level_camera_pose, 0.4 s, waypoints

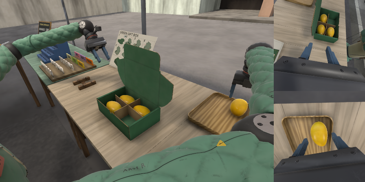R 463 432 583, 1 100 0, 80 -1 -60, 80. L -202 296 821, 46 71 -54, -76 0 -65, 46. Base. Camera 513, -3 53 85, 100 5 0
R616608396501600500580499440080 L450574455546571446424500435046 B500500500

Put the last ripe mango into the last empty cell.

R616616395500600499579500438075
